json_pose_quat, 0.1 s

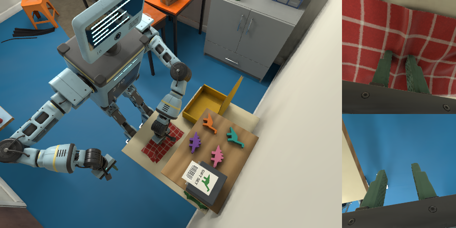R 342 -417 885, 18 0 -98, -1 -100 0, 40. L 416 -92 774, -1 0 -100, -10 -99 0, 23. Base. Camera 742 -372 1936, -30 35 -89, 80 60 -3
{"right": {"position": [0.342, -0.417, 0.885], "rotation": [0.000, 0.996, -0.003, 0.093], "gripper": 0.040}, "left": {"position": [0.416, -0.092, 0.774], "rotation": [0.001, 0.999, -0.052, -0.003], "gripper": 0.023}, "base": [0.000, 0.000, 0.000]}

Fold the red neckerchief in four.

{"left": {"position": [0.415, -0.092, 0.773], "rotation": [0.001, 0.999, -0.052, -0.004]}}
